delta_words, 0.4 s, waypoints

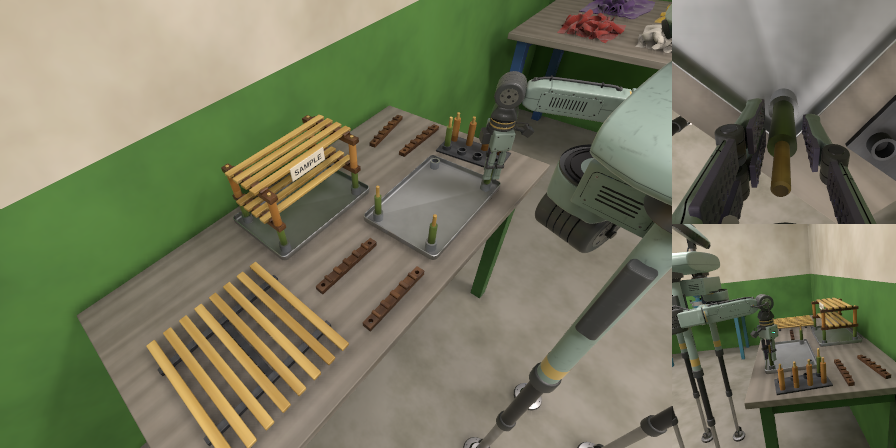R 385 715 851, 0 100 -1, 4 1 100, 31. Base. Camera 1552, -7 73 68, 100 10 0

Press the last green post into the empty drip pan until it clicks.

R left 4 up 71 away 11 tipaway 1 ccw 1 open 3 B500500500
